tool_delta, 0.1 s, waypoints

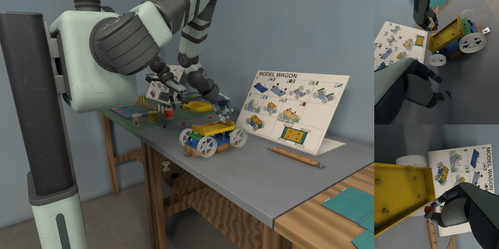R 132 257 898, 33 93 -19, 55 -2 84, 3, tips 13 29 105, 13 52 105, 6 37 58, -9 35 51. L -49 233 1077, 0 100 0, -91 0 42, 12, tips 13 -21 104, 13 -55 105, 5 -36 61, -9 -34 55. Base. Camera 374, -1 28 96, 100 4 0

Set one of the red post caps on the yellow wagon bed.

R521519499495501490497t500503500i501496499m500500501r500499501 L500500500500500501501t500500501i500497501m500500502r500500501 B500500500
